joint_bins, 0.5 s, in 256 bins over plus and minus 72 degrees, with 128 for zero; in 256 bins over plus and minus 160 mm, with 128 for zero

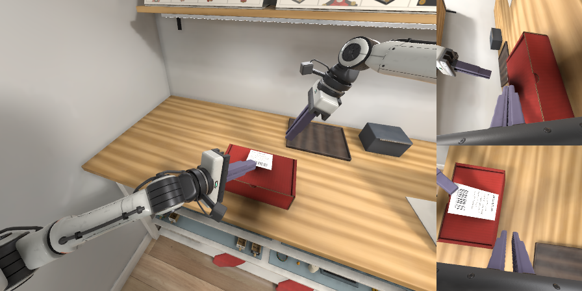R joints 108 39 -114 68 121 -72 -47, 599 -237 141, 11 29 -95, 94 -35 0, 12. L joints 41 29 -65 118 18 -40 -45, 487 -93 117, 58 -75 -32, -35 13 -93, 0. Torso joints 397. Base. Head 0 42. Camera 154 0 493, 74 0 -67, 0 -100 0

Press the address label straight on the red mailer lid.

133 109 120 138 121 126 155 24 123 132 127 130 125 133 127 0 128 128 128 128 128 128
